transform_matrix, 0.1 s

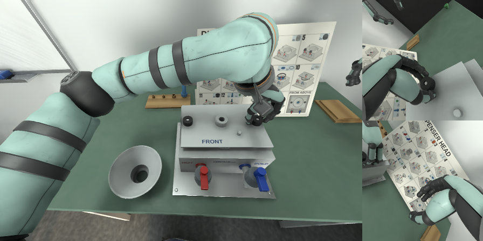R 531 -309 221, 0 0 -100, 91 42 0, 31, tips 13 17 104, 20 61 105, 6 61 105. L 504 -131 133, 0 1 -100, -44 90 1, 30, tips 13 -18 104, 21 -61 106, 5 -61 106. Base. Camera 260 13 387, 65 14 -75, 15 -99 -6
right matrix: -0.421 0.907 0.003 0.531 0.907 0.421 0.000 -0.309 -0.001 0.002 -1.000 0.221; gripper: 0.031; thumb: 0.013 0.017 0.104; index: 0.020 0.061 0.105; middle: 0.006 0.061 0.105
left matrix: -0.900 -0.435 -0.002 0.504 -0.435 0.900 0.012 -0.131 -0.003 0.011 -1.000 0.133; gripper: 0.030; thumb: 0.013 -0.018 0.104; index: 0.021 -0.061 0.106; middle: 0.005 -0.061 0.106
base: 0.000 0.000 0.000

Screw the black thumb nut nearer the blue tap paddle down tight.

right matrix: -0.421 0.907 0.003 0.530 0.907 0.421 0.000 -0.310 -0.002 0.002 -1.000 0.221; thumb: 0.013 0.018 0.104
left matrix: -0.605 -0.797 -0.005 0.503 -0.797 0.605 0.003 -0.132 0.001 0.005 -1.000 0.133; gripper: 0.031; index: 0.020 -0.062 0.106; middle: 0.005 -0.060 0.105
